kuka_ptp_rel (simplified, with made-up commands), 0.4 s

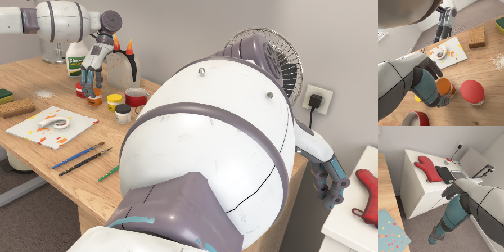R joints 132 20 -87 91 -120 83 -109, 854 80 223, 0 0 -100, 100 0 0, 119, tips 21 -14 152, 30 130 154, 6 130 155. L joints -37 79 70 72 116 -110 -128, 365 823 66, 0 0 -100, 23 97 0, 63, tips 21 -16 153, 30 -100 155, 6 -100 155. Torso joints 277. Camera 637 -347 594, 8 86 -50, 100 -4 8

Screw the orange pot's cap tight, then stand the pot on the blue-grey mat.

L: PTP_REL {A1 0.01, A2 0.05, A3 -0.81, A4 -0.10, A5 0.13, A6 0.65, A7 -0.41}
L: GRIP(48.8)
L: SET_thumb({thumb_x 0.1, thumb_y -2.4, thumb_z 0.0})
L: SET_index({index_x 0.0, index_y 6.1, index_z 0.0})
L: SET_middle({middle_x 0.0, middle_y 5.1, middle_z 0.0})
